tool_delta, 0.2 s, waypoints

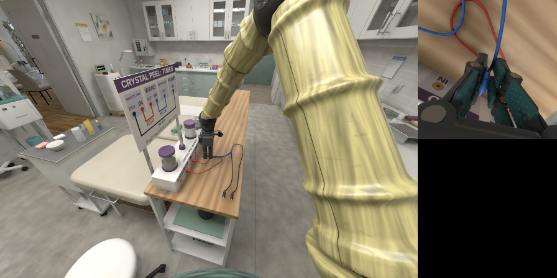R -6 531 603, 0 100 -1, 5 0 -100, 12. Base. Camera 622, 0 57 82, 100 0 0

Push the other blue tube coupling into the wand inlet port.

R492459510501500524488 B500500500
